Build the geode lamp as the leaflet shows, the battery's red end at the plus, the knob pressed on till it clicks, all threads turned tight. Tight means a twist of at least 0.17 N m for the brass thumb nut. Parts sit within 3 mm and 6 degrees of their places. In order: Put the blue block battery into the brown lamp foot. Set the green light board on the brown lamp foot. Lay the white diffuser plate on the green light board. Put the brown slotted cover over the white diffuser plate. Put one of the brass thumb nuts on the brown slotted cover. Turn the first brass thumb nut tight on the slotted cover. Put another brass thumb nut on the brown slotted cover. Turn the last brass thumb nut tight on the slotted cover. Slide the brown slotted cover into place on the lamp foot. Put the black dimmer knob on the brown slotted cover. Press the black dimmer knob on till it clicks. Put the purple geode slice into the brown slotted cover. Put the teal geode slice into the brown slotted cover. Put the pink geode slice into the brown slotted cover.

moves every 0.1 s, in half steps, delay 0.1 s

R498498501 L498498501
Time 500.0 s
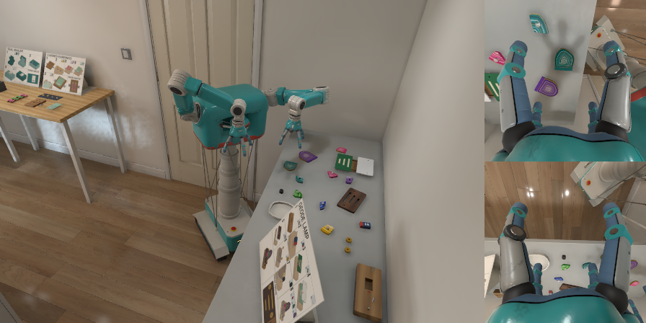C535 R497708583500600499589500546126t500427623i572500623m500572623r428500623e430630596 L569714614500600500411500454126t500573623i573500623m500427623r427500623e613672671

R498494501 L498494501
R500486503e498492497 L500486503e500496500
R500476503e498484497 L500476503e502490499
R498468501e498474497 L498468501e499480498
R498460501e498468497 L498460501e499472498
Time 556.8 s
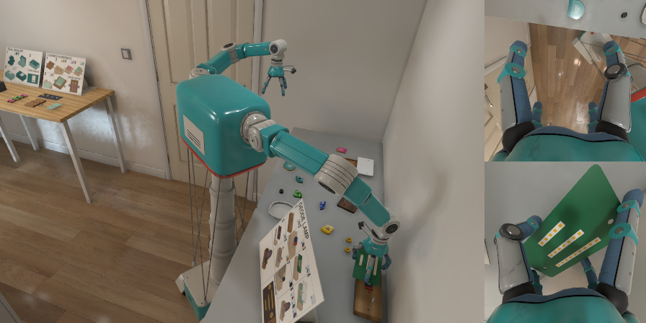C535 R621737433501600500592499460086t500448623i591500613m500548623r413500616e568633430 L544654643500600500554500416126t500573623i573500623m500427623r427500623e485620681

R501544469498490500500
R500534488
R500518498
R500504500500500498500
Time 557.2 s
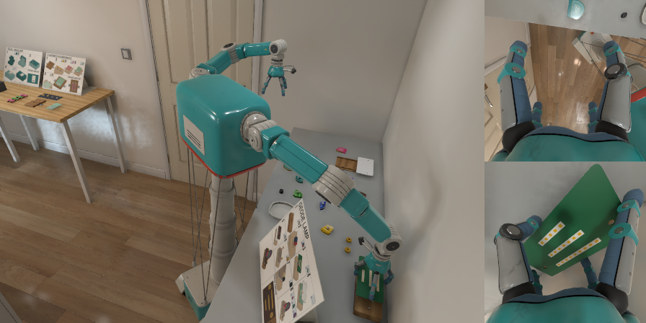C535 R621746425500600500594500467086t500448623i591500613m500548623r413500616e568643430 L544654643500600500554500416126t500573623i573500623m500427623r427500623e485620681

R498498500
hold
hold
hold
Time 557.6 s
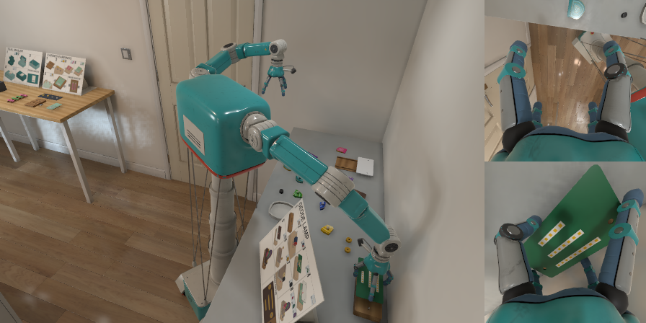C535 R621747425501600500594499467086t500448623i591500613m500548623r413500616e568643430 L544654643500600500554500416126t500573623i573500623m500427623r427500623e485620681

R500496502
R503498504
R503500506498500502500
R501500508496498503500
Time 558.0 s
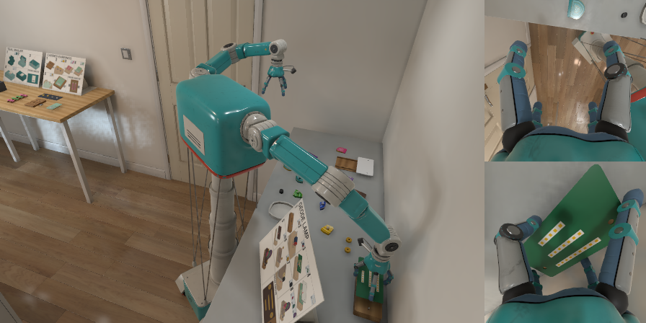C535 R622747426501600500594499467086t500448623i591500613m500548623r413500616e568644430 L544654643500600500554500416126t500573623i573500623m500427623r427500623e485620681

R503500508
R503502506
R500504502498500502500
R500504500
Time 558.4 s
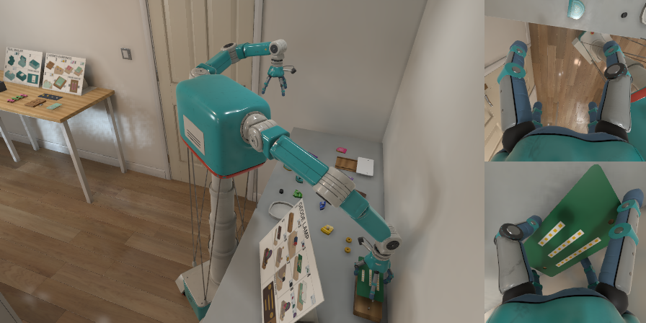C535 R623747427500600498595500468086t500448623i591500613m500548623r413500616e569645431 L544654643500600500554500416126t500573623i573500623m500427623r427500623e485620681

R500504502
R498506500
R498506500
R498504498
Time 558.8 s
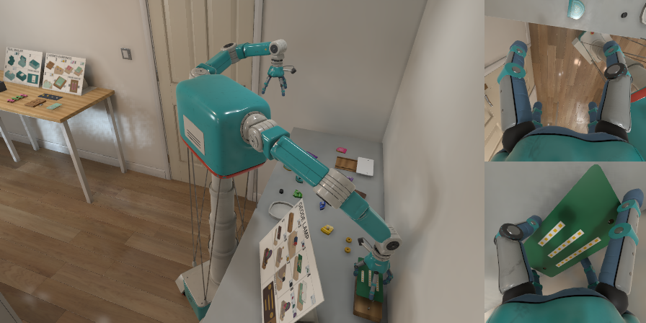C535 R623749427498600497595501468086t500448623i591500613m500548623r413500616e570647432 L544654643500600500554500416126t500573623i573500623m500427623r427500623e485620681

R500504498
R500506500
R500508500
R498508500t500504500i499500500m500495500
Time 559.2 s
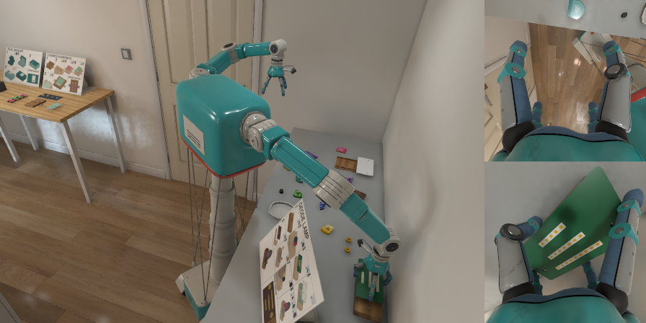C535 R623751427499600497595501468083t500450623i591500613m500546623r412500616e570648432 L544654643500600500554500416126t500573623i573500623m500427623r427500623e485620681

R498508500t500504500m500495500
R500508498t500504500i499500500m500495500
R498508498t500504499i497500502m500495499
R498506500t500504499m500495499
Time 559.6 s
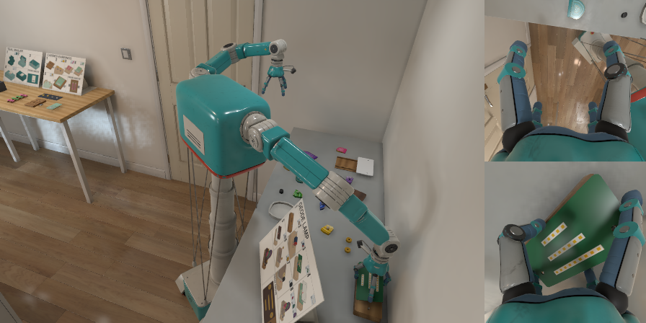C535 R623753427498600497595500468072t500455623i590500613m500540623r411500614e570650433 L543654643500600500554500416126t500573623i573500623m500427623r427500623e485620681

Rt500505500m500495500
Rt500504500i497500502m500495500
R500498500500500500500t500504500m500496500
Rt500504500m500495500
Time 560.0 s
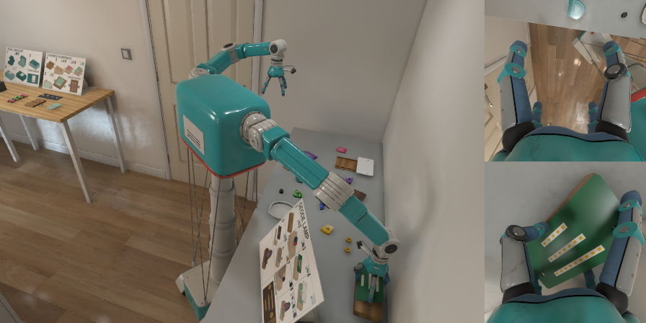C535 R623753427498600497595500468061t500461623i589500614m500535623r409500613e570650433 L543654643500600500554500416126t500573623i573500623m500427623r427500623e485620681

hold
Rt500503500m500495499
Rt500503500m500495499
Rt500502500m500495499
hold
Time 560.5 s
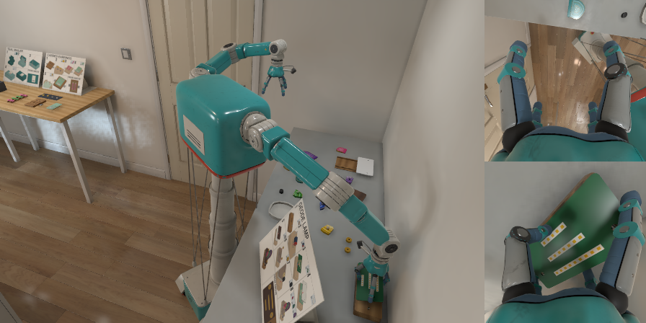C535 R623753427498600496595501468053t500466623i589500614m500532622r409500613e570650433 L544654643500600500554500416126t500573623i573500623m500427623r427500623e485620681

hold
R498502498
R498506498
R498510498
R498512500
R498516500
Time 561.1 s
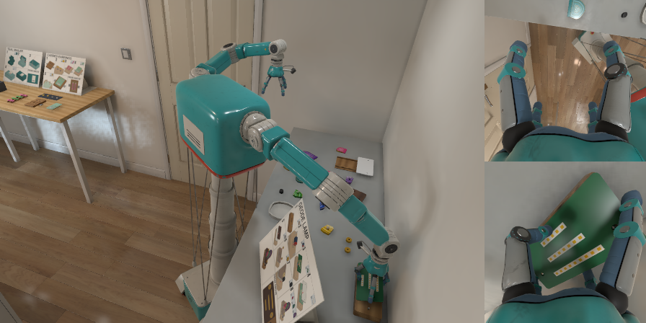C535 R623753427498600496595501468052t500466622i589500614m500532622r409500613e571651433 L543654644500600500554500416126t500573623i573500623m500427623r427500623e485620681

R498518498
hold
hold
hold
R502500498500500500500
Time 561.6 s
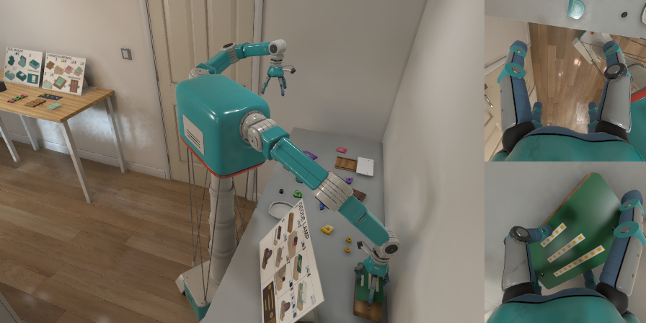C535 R623754427497600496595501468051t500466622i590500613m500531622r409500613e571652434 L543654644500600500554500416126t500573623i573500623m500427623r427500623e485620681

hold
Rt500502500m500495500
hold
R498502498
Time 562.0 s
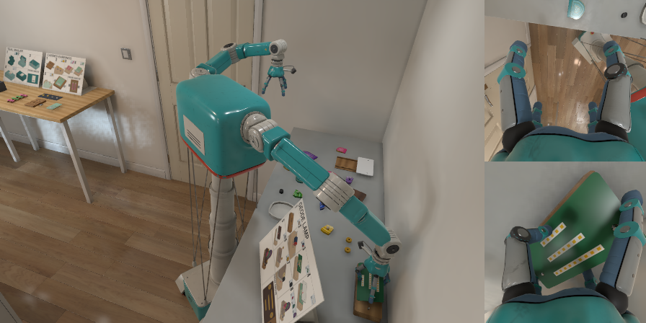C535 R623753427497600496595502468051t500466623i590500614m500531622r409500613e571652434 L544654643500600500554500416126t500573623i573500623m500427623r427500623e485620681

Rm500495499
R500498498500500500500
hold
hold
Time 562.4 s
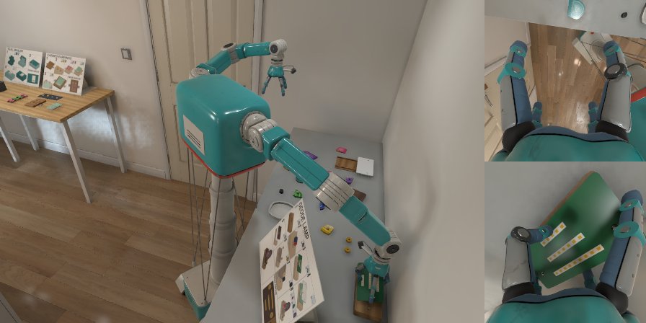C535 R623753427496600496595502468050t500467623i590500614m500530623r409500613e571652434 L544654643500600500554500416126t500573623i573500623m500427623r427500623e485620681

hold
R500498500500500500500
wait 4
Rt500498500i498500501m500499500r503500502
Rt500488502i501500500m500511502r498500498
Rt500478501i505500496m500524501r496500497
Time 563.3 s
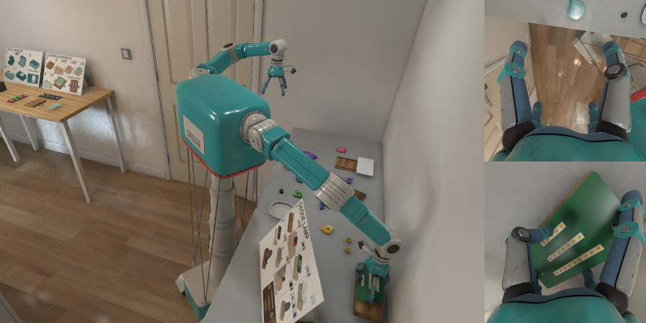C535 R623753427496600496595503468049t500467623i589500614m500530623r409500613e571652434 L544654643500600500554500416126t500573623i573500623m500427623r427500623e485620681

Rt500477500i506500496m500526500
R498498498m500520499r496500497
Ri503500497m500510499r497500497
Rr497500497
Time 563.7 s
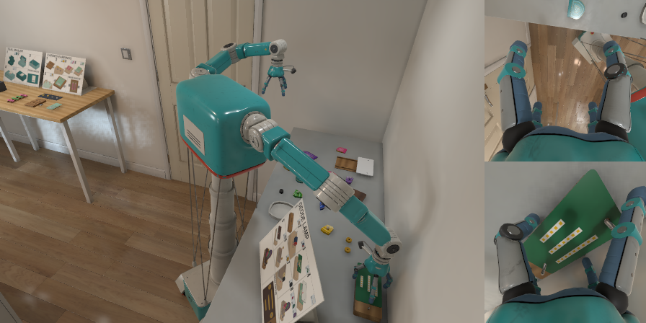C535 R623753427496600496595502468099t500443624i594500610m500555624r407500611e571652434 L544654643500600500554500416126t500573623i573500623m500427623r427500623e485620681

Rr497500497
hold
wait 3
R496492501501500496500
R494480501
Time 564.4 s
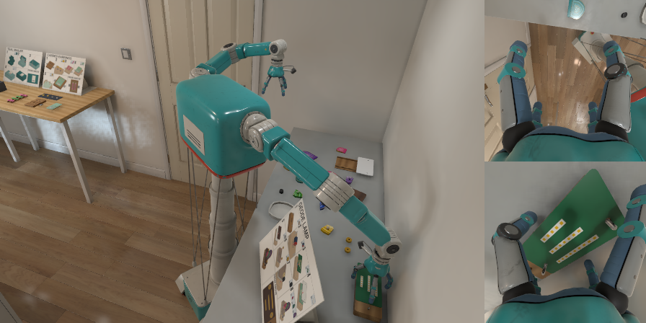C535 R623753427496600496595502468104t500441623i596500608m500559623r407500611e571652434 L544654643500600500554500416126t500573623i573500623m500427623r427500623e485620681

R494456503
R494434509
R487432531
R479442554502500498500
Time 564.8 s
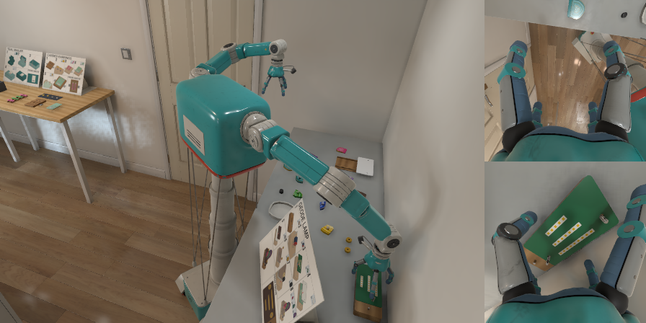C535 R622745428498600497595501468104t500441623i596500608m500559623r407500611e569642431 L544654643500600500554500416126t500573623i573500623m500427623r427500623e485620681

R471460574
R466476585504500499500
R467484589504500497500
R467484589504500497500
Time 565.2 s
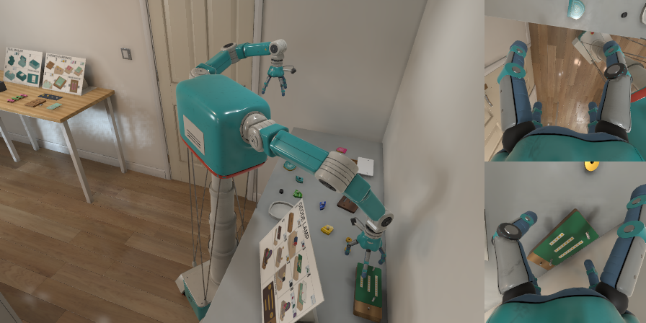C535 R617736443500600498595500468104t500441623i596500608m500559623r407500611e569630431 L544654643500600500554500416126t500573623i573500623m500427623r427500623e485620681

R467482589504500499500
R469480587504500499500
R473478576
R475478563
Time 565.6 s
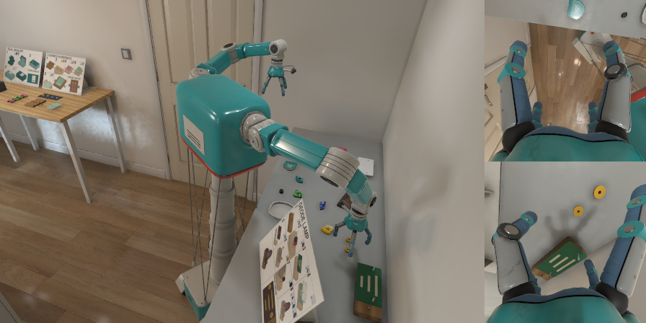C535 R610733463502600500595498468104t500441623i596500608m500559623r407500611e569627432 L544654643500600500554500416126t500573623i573500623m500427623r427500623e485620681

R481480550
R486484533
R493490516
hold
